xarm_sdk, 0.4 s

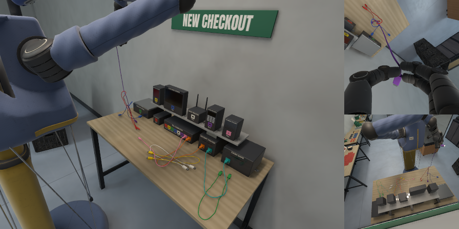R 576 113 643, 12 54 -83, -71 63 31, 0, tips 0 -14 158, 15 5 159, -15 12 160. Base. Camera -145 -1050 787, 68 58 -45, 67 -74 6
arm.set_servo_cartesian([576.4, 112.9, 643.1, 159.7, 27.4, -141.4])
arm.set_gripper_position(0)
arm.move_thumb(0.0, -13.8, 158.2)
arm.move_index(15.2, 5.0, 159.5)
arm.move_middle(-15.2, 11.6, 159.9)
base.move(0.0, 0.0, 0.0)

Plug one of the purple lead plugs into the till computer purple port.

arm.set_servo_cartesian([573.7, 110.9, 686.2, 165.4, 30.5, -129.7])
arm.move_thumb(0.0, -10.4, 156.1)
arm.move_index(15.2, 3.0, 158.0)
arm.move_middle(-15.2, 8.9, 158.3)
base.move(0.0, 0.1, 0.0)
